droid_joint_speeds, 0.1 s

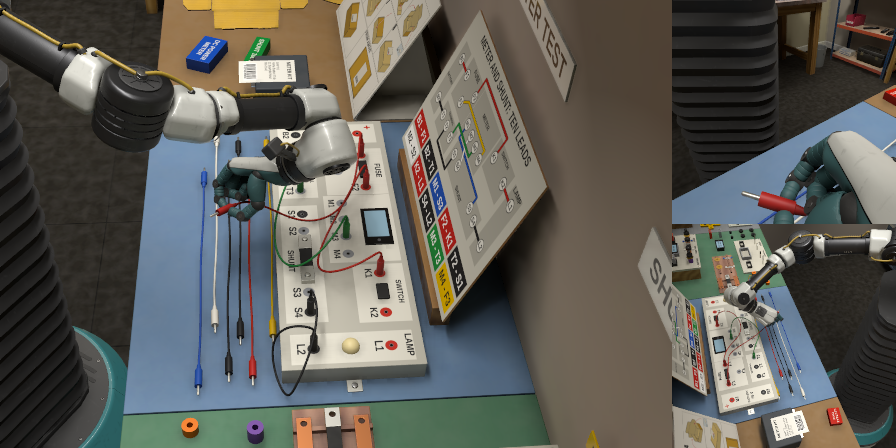R joints -15 77 65 120 -108 -86, 147 -554 108, -55 22 -81, 32 95 4, 0, tips 17 36 105, 19 56 108, 7 45 63, -10 42 56, -22 42 51. Torso joints 461. Base. Camera -711 -1221 1131, 63 34 -69, 50 -87 3

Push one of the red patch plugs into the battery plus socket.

[0.52, -0.04, 0.05, -0.33, 0.27, 0.60, 0.99, 0.000, 0.000, 0.000, 0.000, 0.000, 0.000, 0.000, 0.000, 0.000, 0.000, 0.000, 0.000, 0.000, 0.000, 0.000, 0.000, 0.000, 0.000, 0.00]
